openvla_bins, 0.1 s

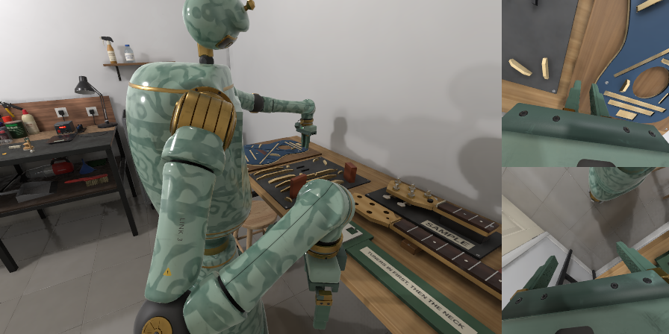R 127 249 462, 3 90 43, 8 -43 90, 110. L 305 -121 1294, 3 91 42, -52 -35 78, 18. Base. Camera 511, -4 -91 -42

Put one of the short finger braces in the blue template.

128 128 128 128 128 128 255 136 134 117 127 125 127 42 128 128 128
